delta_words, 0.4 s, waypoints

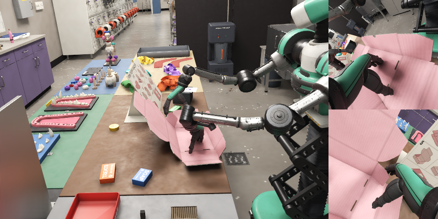R 40 604 1341, 20 96 -20, -98 19 -6, 96, tips 15 -12 123, 20 107 123, 4 106 125, -13 107 122, -28 103 103. L 104 660 1095, -12 99 7, -48 0 -88, 91, tips 15 4 124, 21 -102 125, 4 -102 125, -13 -102 122, -28 -101 104. Base. Camera 1476, -2 40 92, 100 5 0

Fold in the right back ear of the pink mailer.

R right 10 down 1 near 55 tipnear 1 ccw 4 tipleft 2t500499500i501497501m500501500r500500501l500502499 L down 7 near 2 tipnear 1 close 1t503500500i500501500m501501501r500501500l500500500 B500500500
